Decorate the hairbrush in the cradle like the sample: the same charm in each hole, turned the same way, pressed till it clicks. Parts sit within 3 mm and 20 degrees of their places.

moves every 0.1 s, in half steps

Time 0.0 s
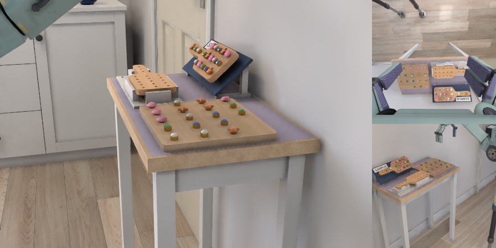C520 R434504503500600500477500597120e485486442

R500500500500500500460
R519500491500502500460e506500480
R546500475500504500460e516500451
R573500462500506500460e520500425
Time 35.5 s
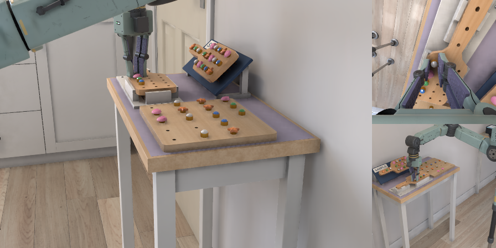C520 R468571541500600500580500560020e492509454

hold
R502496500
R502478500
R502458494500500500505
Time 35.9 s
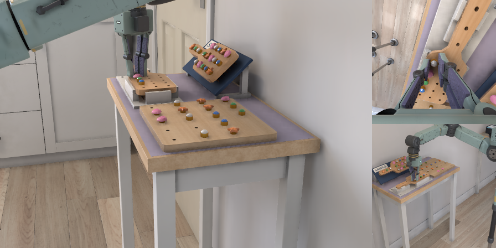C520 R469570541500600500580500560018e492509454

R512464471500504500500
R527484442500508500500
R541498417500512500500
R543500405500514500500
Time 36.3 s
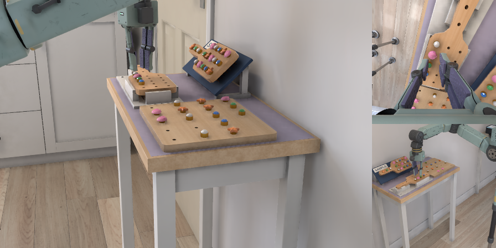C520 R473565531500600500583499556023e495505443

R546500399500516500500
R546500399498516502500
R548500399498516502500
R546500401498514500500
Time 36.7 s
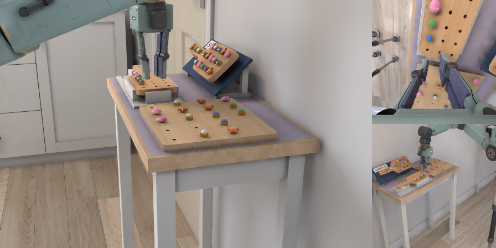C520 R483565510500600501588500547023e499504420

R546500399498514500500
R548500399498516500500
R548502401500516502500
R546504401500516502500
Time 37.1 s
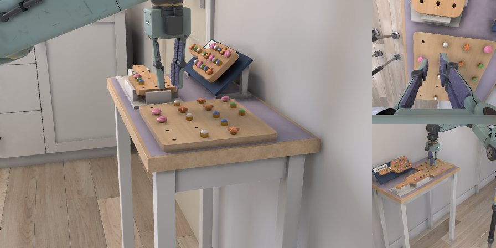C520 R493565489500600501593500537023e497504398

R546506399498516500500
R546508399498514500500
R546512403498514500500
R546518403498516500500
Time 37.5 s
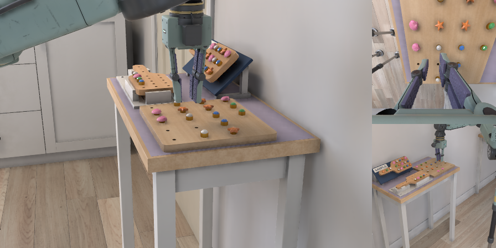C520 R502566468500600501596500526023e491506378

R539522417498516500500
R531526434500514500500
R519526459500512500500
R510522479498508500500
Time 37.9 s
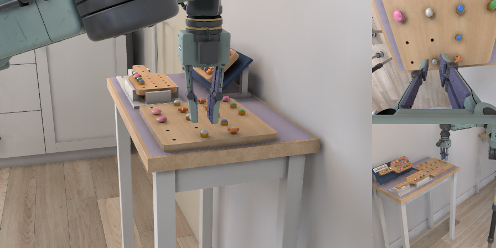C520 R509571454500600501599500516023e485510366

R505512492498504500500
hold
R500500500
hold
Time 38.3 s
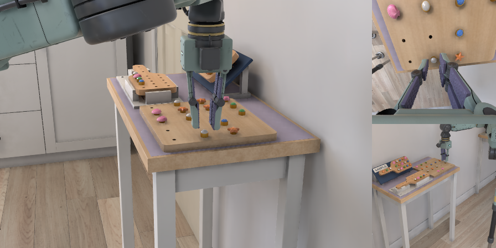C520 R509573453500600500599500514023e485510366

R500502502
R500512500
R498522500
R498522500
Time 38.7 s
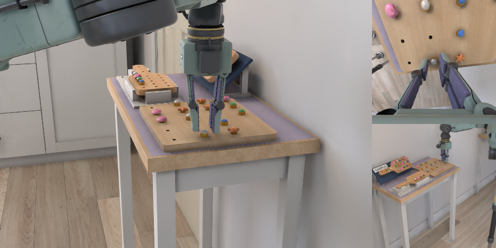C520 R509575453500600500599500514023e485511366

R500516500
hold
hold
hold
R500500500500500500477
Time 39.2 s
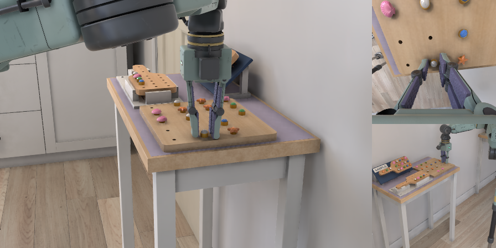C520 R509577453500600500599500514023e486512366

hold
hold
hold
hold
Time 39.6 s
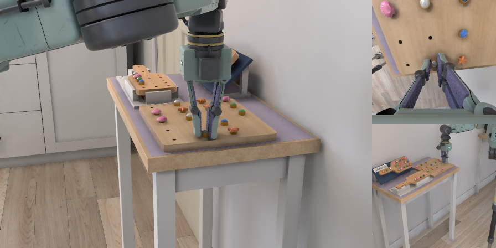C520 R509577453500600500599500514013e486512366

hold
hold
hold
hold
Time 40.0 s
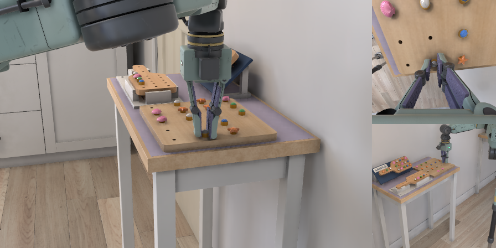C520 R509577453500600500599500514013e486512366

hold
R500480500
R498456502
R493440513
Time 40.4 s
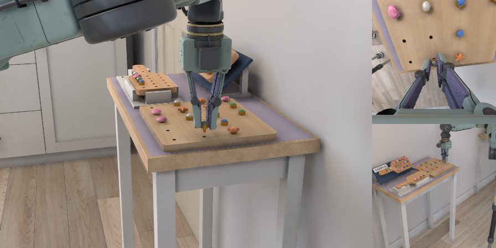C520 R509573453500600500599500514013e485510366

R487438533
R479456565
R469476592
R462492605e543490592
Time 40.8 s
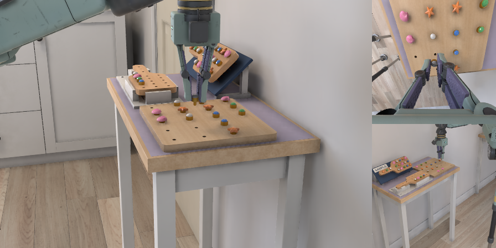C520 R504563468500600499599500514013e489504376

R462498607e549520594
R460500607e545524598
R461502609
R462500605
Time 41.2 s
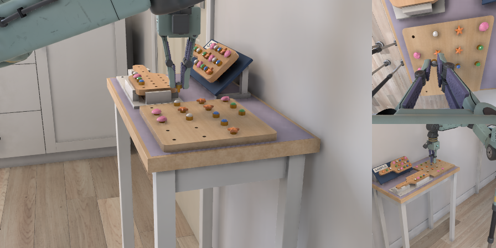C520 R496563490500600499599500514013e498506398

R462500603
R462500605
R461500609
R462500607
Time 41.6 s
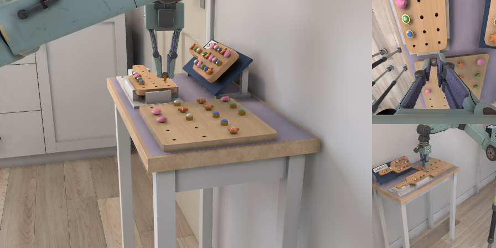C520 R488563512500600499599500514013e499505421

R462500603
R462500605
R464500606
R462500607
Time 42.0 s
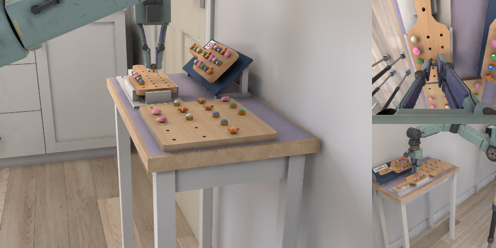C520 R481563532500600499599501514013e495506443

R462500603
R467500590
R474500574
R484500551
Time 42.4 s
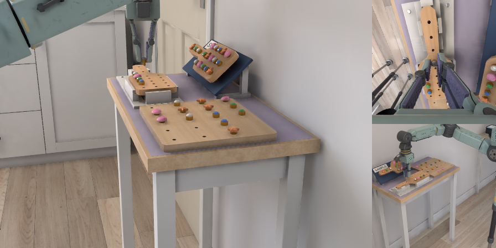C520 R473563552500600499599500514013e487508462

R492502531
R497502514
R500500506
hold
hold
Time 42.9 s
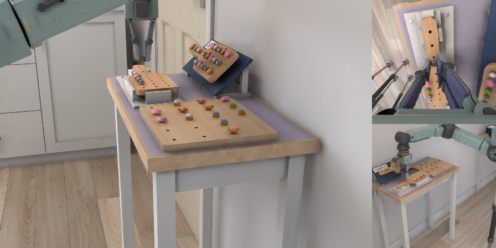C520 R472563555500600500599500514013e485508466

R500514500
R498526500
R498528498
R500520498
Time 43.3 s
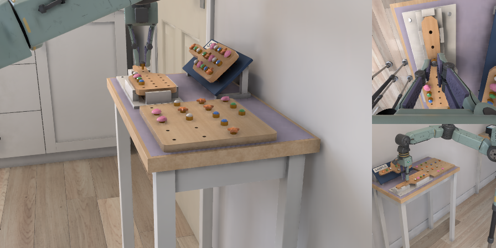C520 R472567555500600500599500514013e485510466

R502516500
R500518500
R500522500
R500522500
